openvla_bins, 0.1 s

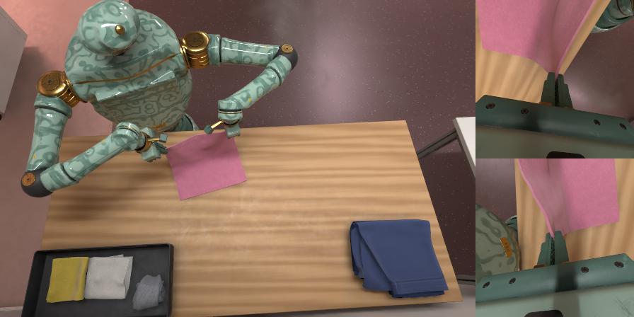R -285 -32 1033, 31 17 93, 30 91 -27, 3. L -34 -111 1052, -5 22 98, -31 -93 19, 3. Base. Camera 1108, 0 -36 -93

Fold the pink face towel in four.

126 126 135 132 127 129 0 126 126 136 133 126 128 13 128 128 128
